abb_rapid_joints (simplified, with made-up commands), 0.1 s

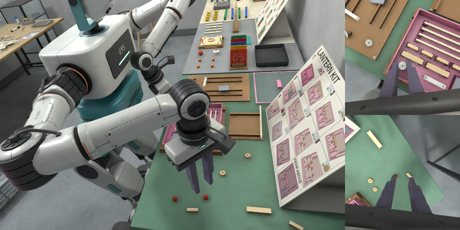R joints 111 64 -105 99 -80 93 -102, 454 -366 123, 0 0 -100, -70 -71 0, 30. L joints 113 0 -110 129 -92 84 -19, 300 53 46, 34 24 -91, 58 -82 0, 19. Torso joints 272. Base. Camera 548 -725 647, -27 74 -62, 96 22 -16
T_ROB_R: MoveAbsJ [111.4,64.4,-104.6,98.5,-80.4,93.5,-102.3], v10, fine, tool0;
T_ROB_R: g_MoveTo 30.2;
T_ROB_L: MoveAbsJ [113.2,0.4,-109.9,129.0,-91.8,83.5,-19.3], v10, fine, tool0;
T_ROB_L: g_MoveTo 18.9;
Set_torso [272.1];
Set_base [0.0,0.0,0.0];

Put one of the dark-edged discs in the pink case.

T_ROB_L: MoveAbsJ [112.3,-0.2,-111.0,128.7,-93.0,83.0,-18.7], v50, fine, tool0;
T_ROB_L: g_MoveTo 15.2;
Set_base [-0.2,0.0,0.0];
